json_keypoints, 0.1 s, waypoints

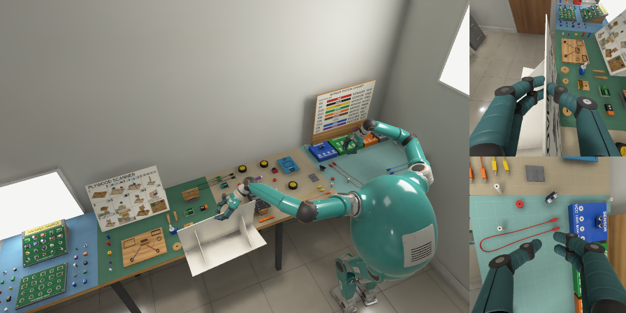R 499 -98 997, 25 30 -92, 97 -4 25, 18, tips 0 -18 145, 12 17 146, -12 17 147. L 250 844 1105, -2 78 -62, 100 4 1, 0, tips 0 6 144, 12 -10 145, -12 -5 146. Base. Camera -693 980 2305, 73 -20 -66, -33 -94 -8
{"right": {"points": [469.9, -133.6, 1107.7, 481.0, -97.3, 992.3, 517.8, -98.8, 1001.6], "thumb": [0.0, -18.1, 145.2], "index": [11.5, 16.7, 146.5], "middle": [-11.5, 17.4, 146.8]}, "left": {"points": [252.2, 749.5, 1179.5, 259.8, 844.0, 1105.2, 239.8, 843.3, 1105.0], "thumb": [0.0, 6.1, 144.1], "index": [11.5, -10.3, 145.1], "middle": [-11.5, -5.1, 146.1]}, "base": [0.0, 0.0, 0.000]}

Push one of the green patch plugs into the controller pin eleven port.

{"right": {"points": [470.4, -134.2, 1107.5, 481.7, -97.7, 992.3, 517.6, -99.0, 1001.3], "thumb": [0.0, -18.1, 144.4], "index": [11.5, 16.9, 146.5], "middle": [-11.5, 18.6, 147.5]}, "left": {"points": [253.7, 749.2, 1176.8, 261.2, 843.4, 1102.1, 240.2, 842.6, 1101.9], "thumb": [0.0, 8.3, 144.2], "index": [11.5, -12.7, 145.4], "middle": [-11.5, -7.6, 146.3]}, "base": [0.0, -0.3, 0.000]}
